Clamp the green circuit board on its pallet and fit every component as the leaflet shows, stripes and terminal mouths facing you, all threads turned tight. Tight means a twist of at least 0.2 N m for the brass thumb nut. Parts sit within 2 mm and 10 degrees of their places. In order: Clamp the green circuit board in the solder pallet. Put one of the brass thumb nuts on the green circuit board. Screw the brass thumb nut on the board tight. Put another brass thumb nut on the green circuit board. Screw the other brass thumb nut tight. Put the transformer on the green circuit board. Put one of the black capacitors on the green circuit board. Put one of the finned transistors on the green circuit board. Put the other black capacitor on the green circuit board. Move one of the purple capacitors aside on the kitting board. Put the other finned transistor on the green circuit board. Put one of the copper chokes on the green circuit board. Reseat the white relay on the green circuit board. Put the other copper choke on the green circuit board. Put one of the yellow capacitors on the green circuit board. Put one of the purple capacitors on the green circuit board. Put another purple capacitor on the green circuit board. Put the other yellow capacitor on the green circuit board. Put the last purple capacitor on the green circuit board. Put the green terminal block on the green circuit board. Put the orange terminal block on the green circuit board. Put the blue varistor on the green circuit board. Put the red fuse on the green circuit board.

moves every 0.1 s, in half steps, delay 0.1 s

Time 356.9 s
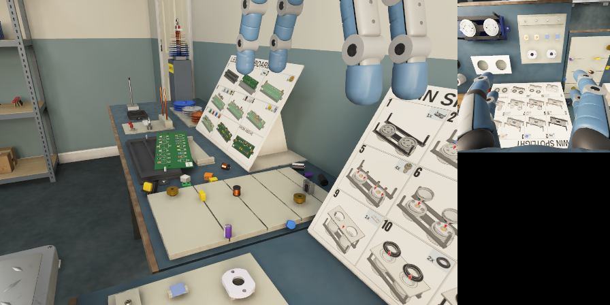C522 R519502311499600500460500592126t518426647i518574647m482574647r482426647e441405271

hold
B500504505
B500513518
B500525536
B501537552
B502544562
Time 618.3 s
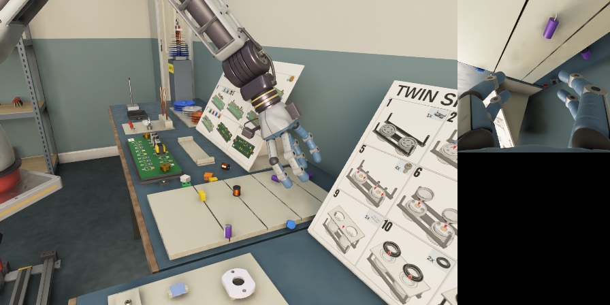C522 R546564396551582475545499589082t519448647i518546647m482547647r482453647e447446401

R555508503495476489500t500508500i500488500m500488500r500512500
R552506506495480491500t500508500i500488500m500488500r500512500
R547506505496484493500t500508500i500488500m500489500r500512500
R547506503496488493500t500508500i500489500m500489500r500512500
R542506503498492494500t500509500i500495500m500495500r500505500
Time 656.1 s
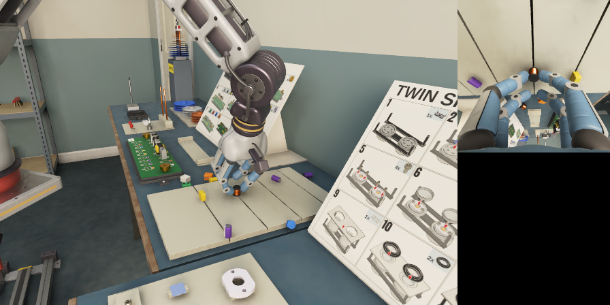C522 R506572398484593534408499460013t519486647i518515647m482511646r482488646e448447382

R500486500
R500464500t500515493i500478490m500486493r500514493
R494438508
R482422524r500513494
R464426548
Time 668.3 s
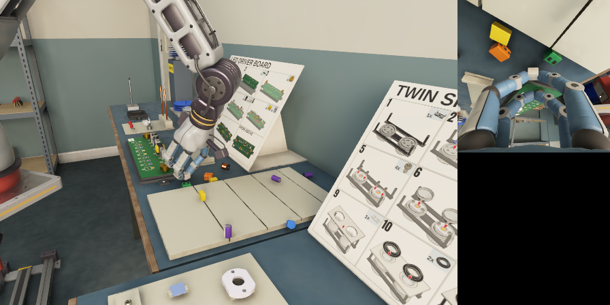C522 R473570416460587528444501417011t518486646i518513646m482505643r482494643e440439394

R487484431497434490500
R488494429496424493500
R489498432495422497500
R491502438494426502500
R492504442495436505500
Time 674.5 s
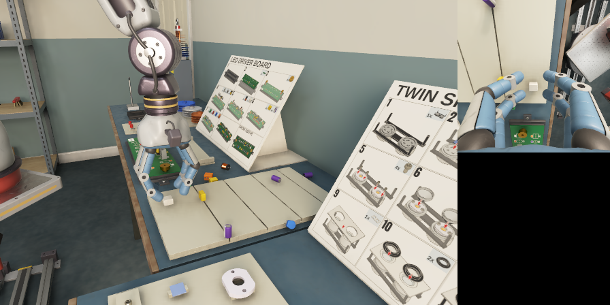C522 R474567380501600497409500458031t518477646i518523647m482523647r482477647e420426386

R501504502
hold
hold
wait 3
R499510498
R499520498
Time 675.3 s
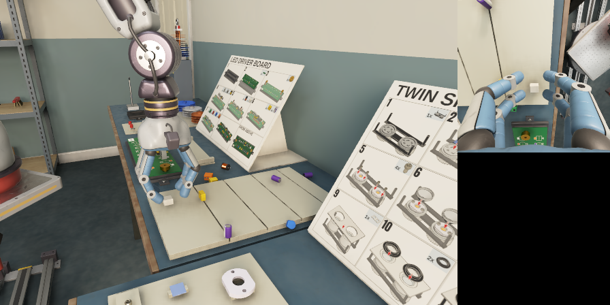C522 R474567380501600497408500460031t518477646i518523647m482523647r482477647e421426386

R498524501
R498522501
R500520500
R502516499
R500508500
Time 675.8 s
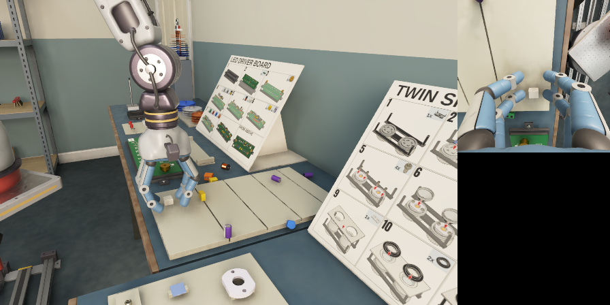C522 R474573380501600497408500460031t518477646i518523647m482523647r482477647e426429386

R500504500
hold
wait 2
Rt500503500i500496500m500496500r500504500
Rt500507500i500492500m500493500r500508500
Rt500510500i500490500m500490500r500506500
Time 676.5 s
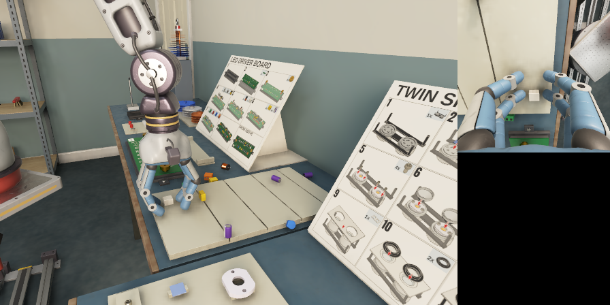C522 R474574380501600497408500460027t518478646i518522647m482521647r482479647e426429386

Rt500505500i500494500m500495500r500506500
Rt500505500i500495500m500495500r500505500
Rt500501499i500496498m500495498r500506498
Rt500505498i500491496m500490496r500510496
Rt500507496i500488494m500485493r500515493
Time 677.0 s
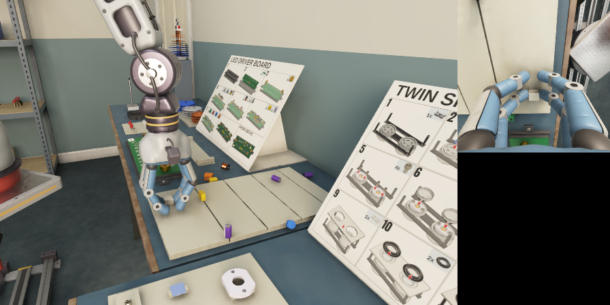C522 R474574380501600497408500460009t518487646i518512646m482515647r482484647e426429386

Rr500515493
hold
Rt500500501i500500501m500490496r500511496
Rt500496502i500506503m500496499r500504499
hold
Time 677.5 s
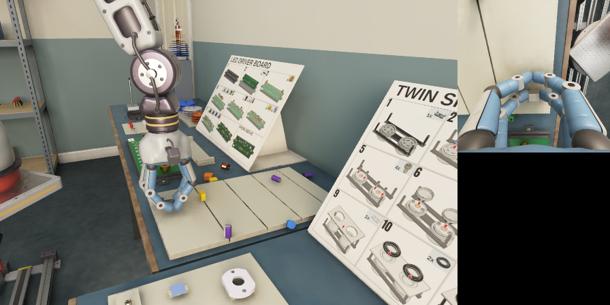C522 R474574380501600497408500460000t518491644i518505643m482515646r482485646e426429386

R500486500t500500499i500499499m500490496r500510496
R500462500t500506498i500492496m500484494r500515494
R504450501506494500500t500506498
R513456502515482502500m500485494
R522466504523474502500t500499500i500499500m500490496r500511496
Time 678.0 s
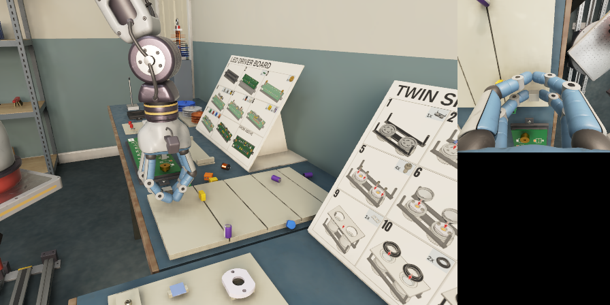C522 R474567381501600500410501457000t518492644i518505643m482515646r482485646e420426385

R526476505532468501500t500495502i500506503m500496499r500504499
R529486506537466498500i500506502
R529494506540466493500t500499501i500502501m500493498r500507498
R529498506542468486500t500504498i500494497m500487495r500513495
R527500507546470481500t500507497i500491496m500485494r500515494
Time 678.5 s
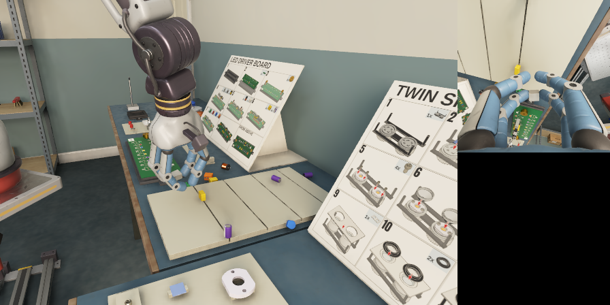C522 R481562383499596526424516437005t518488646i518509645m482516647r482484647e423428379

R525500507547472474500
R524502506546476466500t500503499m500485494
R523504506545480460500t500496501i500505502m500495498r500505498
R520504505543484454500t500495501i500506502m500496498r500504498
R518502505537490448500t500496501
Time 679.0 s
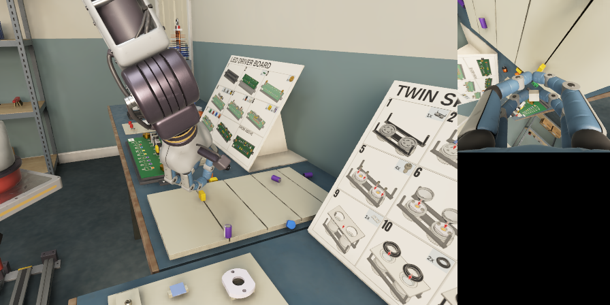C522 R488562386512573567452564439000t518490644i518506643m482515647r482484646e433438363

R516500506534496443500t500502499i500498499m500490496r500510496
R516500506526502438500t500507497i500491496m500485494r500515494
R514500506519508436500
R512498507511514435500t500503499
R512496507502518435500t500500501i500500501m500489497r500510497
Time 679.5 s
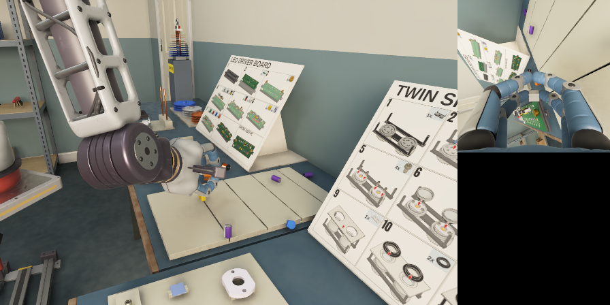C522 R494560389543539581495591459000t518492643i518505642m482515646r482485646e439448352

R513496509492520436500t500496502i500506503m500496499r500504499
R512496511482522438500
R512496513472524439500t500500499i500499500m500490497r500510497
R513496515463526442500t500506498i500492496m500485494r500515494
R514498519453526445500
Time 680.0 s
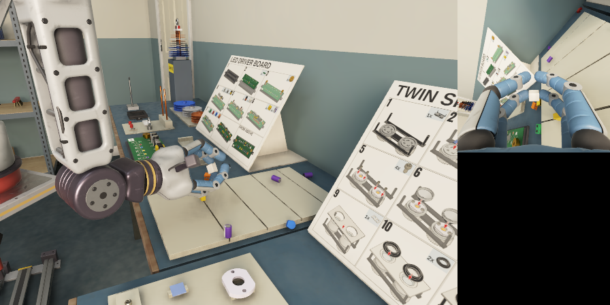C522 R498559391573516566535575443002t518489644i518508644m482515646r482485646e446455353

R516500520446524449500t500503499m500485494
R516504520444522456500t500499500i500499500m500489496r500510496
R516506520443518462500t500495502i500506503m500496499r500504499
R516512520449514469500i500506502
R515520517458512477500t500499501i500502501m500493498r500507498
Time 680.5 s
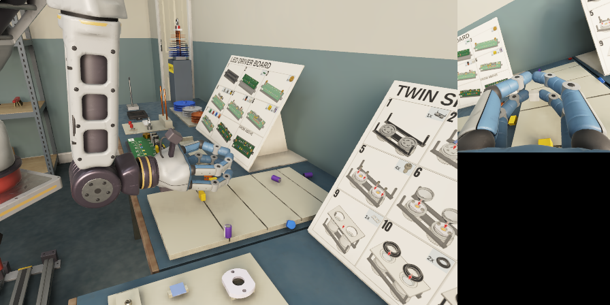C522 R502559395589508545542521412002t518489645i518507644m482515647r482484646e455460365

R512528511472508483500t500505498i500494497m500487495r500513495
R508534506t500507497i500491496m500485494r500515494
R504528501r500515494
R500514500500500500500t500503499
Rt500496501i500505502m500495498r500505498
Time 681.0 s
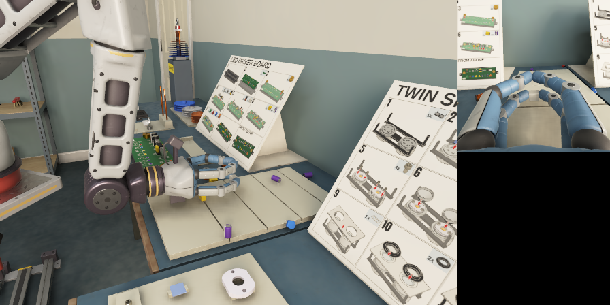C522 R505566397592506540540502408000t518492644i518505643m482515646r482485646e462469368

Rt500495501i500506502m500496498
Rt500496501r500504499
Rt500502499i500498499m500490496r500510496
Rt500507498i500491496m500484494r500515494
hold
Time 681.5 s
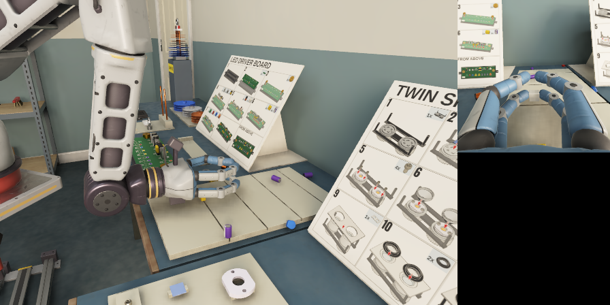C522 R504566397592506540540502408005t518488645i518509644m482516646r482484646e462469368

hold
Rt500499500i500499500m500490496r500511496
Rt500495502i500506503m500496499r500504499
R502500501498500507500
R505500503493500519500t500499500i500502501m500493498r500507498
R505500503489500528500t500505498i500494497m500487495r500513495
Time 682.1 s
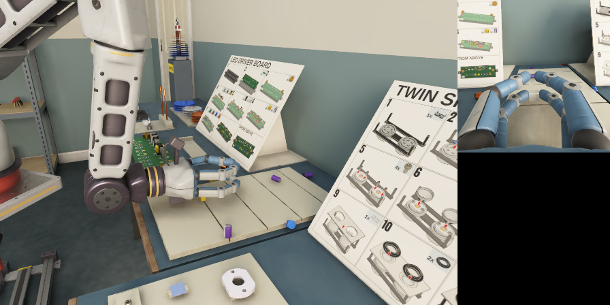C522 R505566397591513539540502408005t518488645i518509645m482516646r482484646e459464369

R504502501488502532500t500507497i500491496m500485494r500515494
R502502499491502526500t500505498m500485494
hold
R502500499497500505500t500496501i500505501m500495498r500505498
Rt500495502i500506502m500496499r500504499
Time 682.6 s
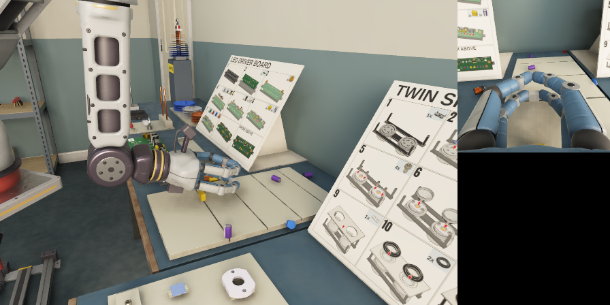C522 R505567397588531537538503408000t518491644i518505643m482515646r482485646e452453373

hold
Rt500502500i500498500m500490497r500510497
Rt500507497i500491496m500485494r500515494
Rm500485494r500515494
hold
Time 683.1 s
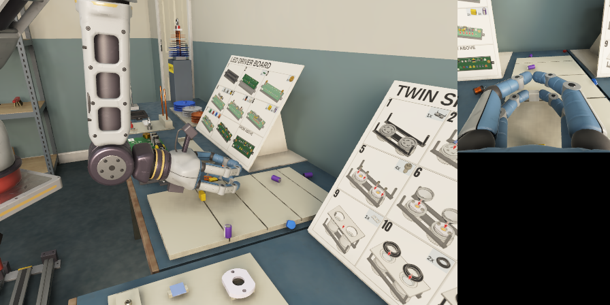C522 R505567397587531537538503408000t518492644i518505642m482515646r482485646e452453373

R500504500t500499500i500500501m500489496r500511496
R500506500t500495502i500506503m500496499r500504499
R502508501
R502506501t500501500i500499500m500490497r500510497
R501504502t500506497i500492496m500485494r500515494
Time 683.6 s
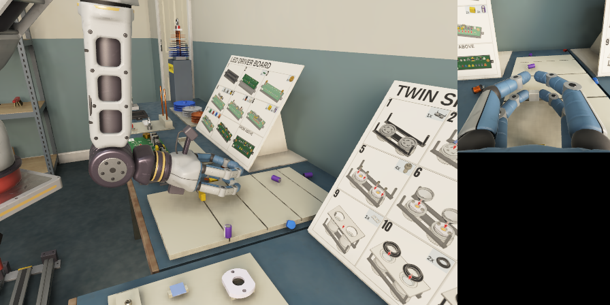C522 R506569398587531537538503408005t518488645i518509645m482515647r482484647e453454373

R500504500
R500508500m500485494
R500510500t500497502i500504502m500493498r500506498
R500500500t500496502i500506502m500496498r500504498
R500496500
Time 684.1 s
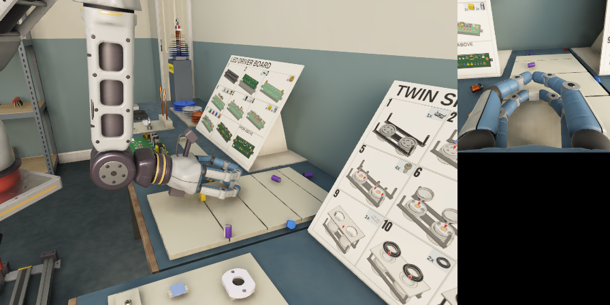C522 R506570398587531537538503408002t518489645i518507644m482515647r482484646e454456373

Ri500503501m500495498
Rr500505499
hold
hold
Rt500502499i500497499m500492497r500509497
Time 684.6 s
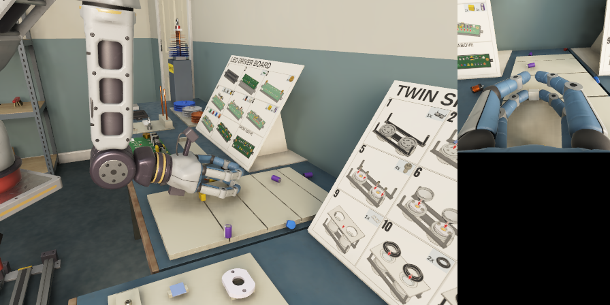C522 R506569398587531537538503408006t518488645i518510645m482515646r482484647e454455373

Rt500506498i500491497m500486495r500514495
Rt500506497i500491496m500485494r500515494
Rt500504498r500515494
Rt500502499i500497498m500487495r500514494
Rt500495502i500506502m500496499r500504498
hold
